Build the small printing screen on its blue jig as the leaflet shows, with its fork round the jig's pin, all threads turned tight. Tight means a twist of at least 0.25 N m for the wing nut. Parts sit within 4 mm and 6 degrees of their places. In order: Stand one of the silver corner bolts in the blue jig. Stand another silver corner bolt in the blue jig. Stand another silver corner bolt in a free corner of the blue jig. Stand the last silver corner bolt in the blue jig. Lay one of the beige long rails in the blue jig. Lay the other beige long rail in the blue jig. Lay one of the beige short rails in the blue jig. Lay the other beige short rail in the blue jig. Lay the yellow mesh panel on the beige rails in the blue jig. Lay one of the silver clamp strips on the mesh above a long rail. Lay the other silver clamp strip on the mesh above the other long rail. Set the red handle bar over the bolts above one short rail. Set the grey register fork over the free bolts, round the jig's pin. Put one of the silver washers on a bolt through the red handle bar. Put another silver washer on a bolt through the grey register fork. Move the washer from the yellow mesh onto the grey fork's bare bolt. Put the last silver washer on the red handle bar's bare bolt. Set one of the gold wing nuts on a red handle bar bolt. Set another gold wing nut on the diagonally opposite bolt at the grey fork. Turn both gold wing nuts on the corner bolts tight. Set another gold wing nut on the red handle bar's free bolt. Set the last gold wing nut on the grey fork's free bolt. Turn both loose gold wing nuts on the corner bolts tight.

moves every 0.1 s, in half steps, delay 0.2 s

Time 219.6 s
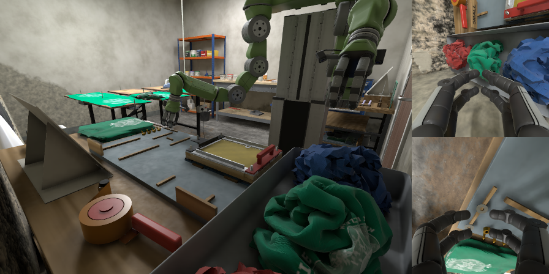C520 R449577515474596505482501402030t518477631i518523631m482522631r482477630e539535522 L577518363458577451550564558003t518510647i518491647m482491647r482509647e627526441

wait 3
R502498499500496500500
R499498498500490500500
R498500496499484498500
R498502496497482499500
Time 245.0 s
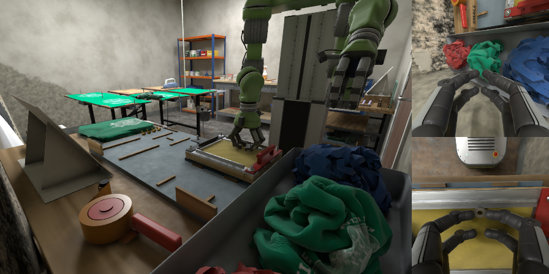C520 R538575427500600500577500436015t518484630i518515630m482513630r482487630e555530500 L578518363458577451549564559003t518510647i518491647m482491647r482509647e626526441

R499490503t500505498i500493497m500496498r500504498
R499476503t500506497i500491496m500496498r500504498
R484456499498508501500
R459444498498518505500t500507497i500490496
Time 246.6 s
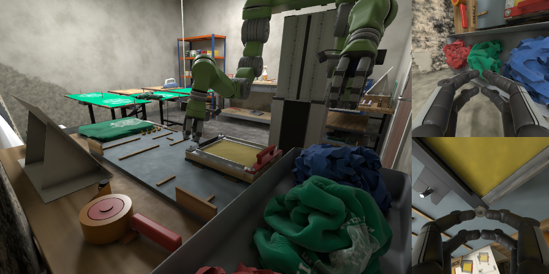C520 R481563421476597497514501401014t518485631i518515631m482508628r482492627e536524486 L577518363458577451549564559003t518510647i518491647m482491647r482509647e626526441

R491516500
R498510501
R501504502498500501500
Rt500505497i500492496
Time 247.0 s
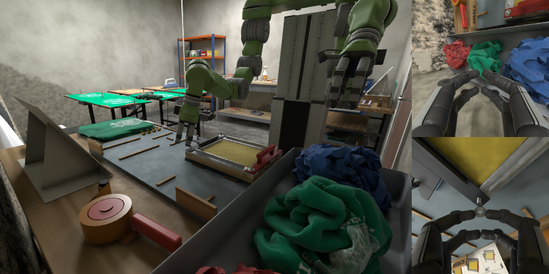C520 R478567421474597498509500400014t518485631i518515631m482507628r482493628e535524485 L577518363458577451549564559003t518510647i518491647m482491647r482509647e627526441

Rr500499500
Rm500501500
hold
hold
Ri500491495m500499499r500501499
Rt500506496i500490495m500498499r500502499
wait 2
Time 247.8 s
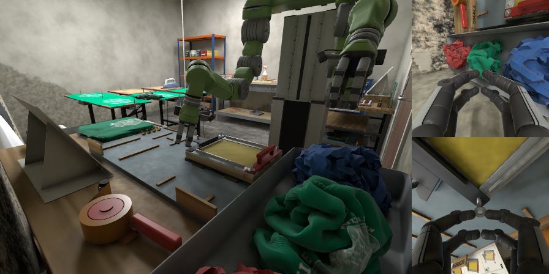C520 R478567421474597497509500400014t518485631i518515631m482508627r482492627e535525486 L577518363458577451549564559003t518510647i518491647m482491647r482509647e626526441

hold
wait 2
R504500505
R509500505
R512500505
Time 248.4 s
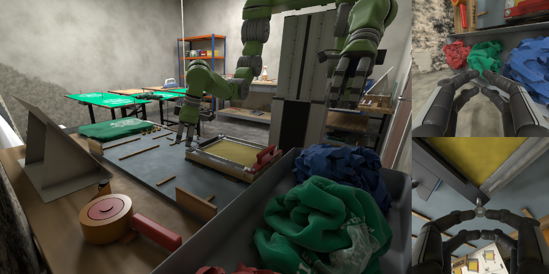C520 R478567421474597497509500400014t518485631i518515631m482507627r482493627e535525486 L577518363458577451549564559003t518510647i518491647m482491647r482509647e626526441

R512502505
hold
R504502503
R501504502
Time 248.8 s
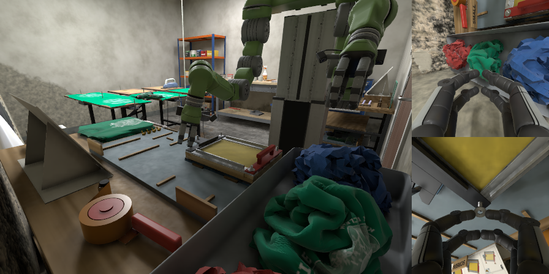C520 R480568422474597497509500400014t518485631i518515631m482507627r482493627e537526487 L577518363458577451549564559003t518510647i518491647m482491647r482509647e626526441

R501506502
R501508502
R501510502
hold
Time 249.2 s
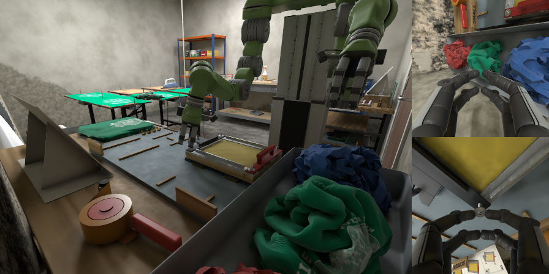C520 R480568422474597497509500400014t518485631i518515631m482507627r482493627e537526487 L578518363458577451549564559003t518510647i518491647m482491647r482509647e626526441

hold
R499498503
hold
hold
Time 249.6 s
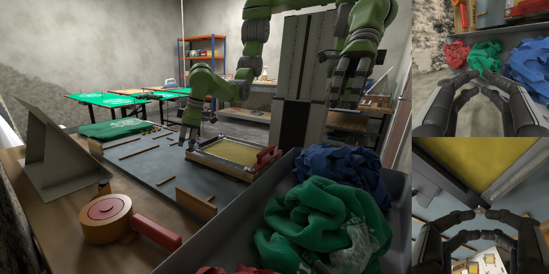C520 R480569421474597498509500400014t518485631i518515631m482507627r482493627e537526487 L577518362458577451549564559003t518510647i518491647m482491647r482509647e626526441

hold
hold
R499498503
hold
hold
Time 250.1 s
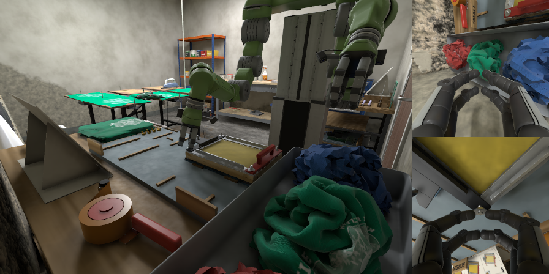C520 R480569422474597498509500400014t518485631i518515631m482507627r482493627e537526487 L578518363458577451549564559003t518510647i518491647m482491647r482509647e626526441

hold
R502504504
R502508504
R504508503
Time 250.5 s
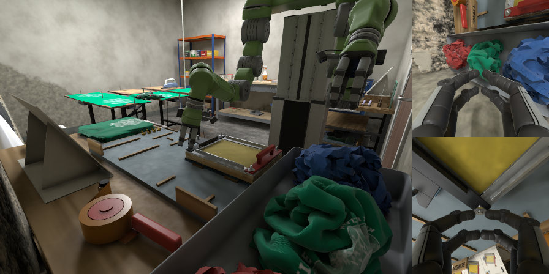C520 R480569422474597497509500400014t518485631i518515631m482507627r482493627e537526487 L577518363458577451549564559003t518510647i518491647m482491647r482509647e626526441

R501508502t500505498i500492496
Rt500502499i500497499
Rt500499500i500501500m500501500r500499500
Rt500498500i500502500m500502500r500498500
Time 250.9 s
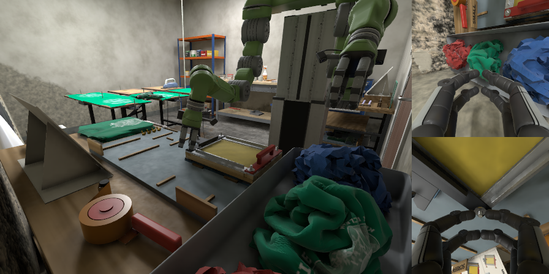C520 R480571422474597498509500400014t518485631i518515631m482507627r482493627e537527487 L577518363458577451549564559003t518510647i518491647m482491647r482509647e626526441

Rt500497500i500503500m500503500r500497500
Rt500497500i500503500m500503500r500497500
Rt500495500i500506500m500508501r500492501
Rt500491500i500510500m500513502r500487502
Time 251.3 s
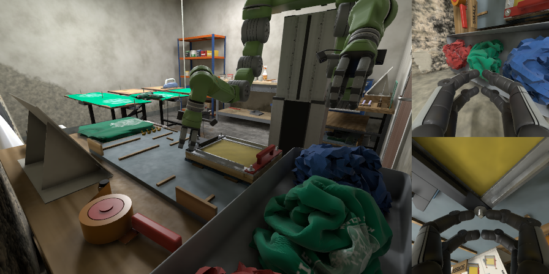C520 R480571422474597497509500400018t518483631i518517631m482509627r482491627e537527487 L577518363458577451549564559003t518510647i518491647m482491647r482509647e626526441

Rt500493500i500508500m500512503r500488503
Rm500509502r500491502
Rt500499500i500503500
Rt500501500i500499500
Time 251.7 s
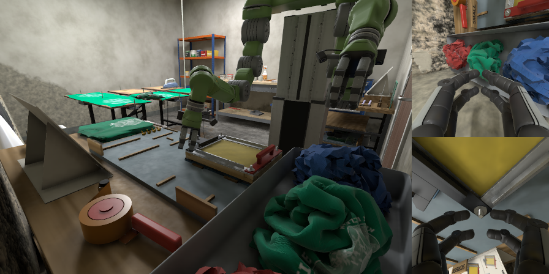C520 R480571422474597497509500400035t518475631i518526631m482522630r482478630e537527487 L577518363458577451549564559003t518510647i518491647m482491647r482509647e626526441

Rt500501500
hold
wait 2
R502482504t500501499i500498499m500499500r500501500
R501466506500498500500t500503499i500495498m500496499r500504499
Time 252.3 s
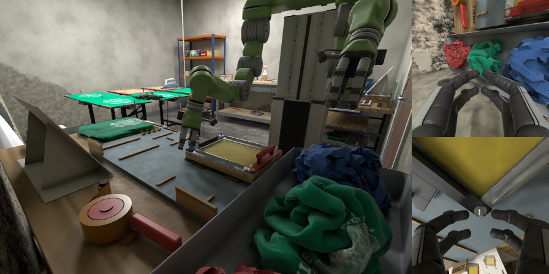C520 R480571422474597497509500400034t518475631i518525631m482525630r482475630e537527487 L577518363458577451549564559003t518510647i518491647m482491647r482509647e626526441

R494466523502490499500t500501499i500499499m500499500r500501500
R483476546504480498500t500502499i500496499m500497499r500503499
R468488580505466496500t500501501i500500501m500500501r500500501
R458496610508452494500t500501500i500498500m500498500r500502500
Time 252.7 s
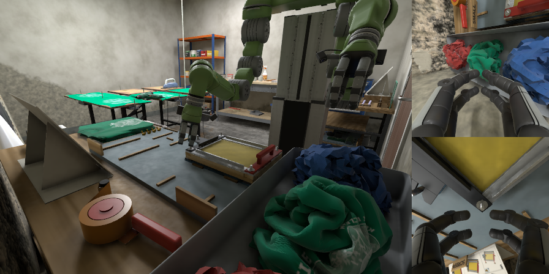C520 R479566425475597497514501401030t518477630i518523630m482523630r482478630e537526490 L578518362458577451549564559003t518510647i518491647m482491647r482509647e626526441

R452498626508444494500t500500501i500501501m500501501r500499501
R451500628508444494500
R451500628509444496500
R451500627511442495500
